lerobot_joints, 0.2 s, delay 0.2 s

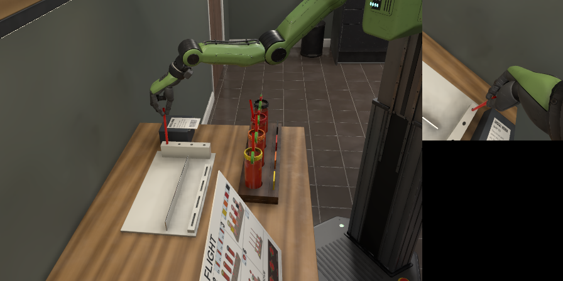R joints 38 16 63 -67 22, 673 -346 1029, 0 0 -100, 88 -47 0, 0, tips 16 40 125, 24 53 126, 6 56 126, -10 40 64. Torso joints 890. Base. Camera 1000 763 1644, -34 -77 -55, -90 44 -6
{"j1.pos": 38.0, "j2.pos": 16.4, "j3.pos": 62.8, "j4.pos": -67.3, "j5.pos": 21.6, "grip.pos": 0, "thumb_x.pos": 15.5, "thumb_y.pos": 40.2, "thumb_z.pos": 124.8, "index_x.pos": 23.7, "index_y.pos": 53.4, "index_z.pos": 125.6, "middle_x.pos": 6.2, "middle_y.pos": 56.3, "middle_z.pos": 125.7, "ring_x.pos": -9.6, "ring_y.pos": 40.3, "ring_z.pos": 64.3, "t1.pos": 890.3, "forward.pos": 0.0, "left.pos": 0.0, "turn_left.pos": 0.0}

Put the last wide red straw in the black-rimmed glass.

{"j1.pos": 39.9, "j2.pos": 17.2, "j3.pos": 69.0, "j4.pos": -75.5, "j5.pos": 22.1, "grip.pos": 0, "thumb_x.pos": 15.2, "thumb_y.pos": 43.5, "thumb_z.pos": 124.1, "index_x.pos": 23.6, "index_y.pos": 53.1, "index_z.pos": 125.5, "middle_x.pos": 6.1, "middle_y.pos": 53.4, "middle_z.pos": 124.6, "ring_x.pos": -9.6, "ring_y.pos": 40.2, "ring_z.pos": 64.9, "t1.pos": 890.3, "forward.pos": 0.0, "left.pos": 0.0, "turn_left.pos": 0.0}
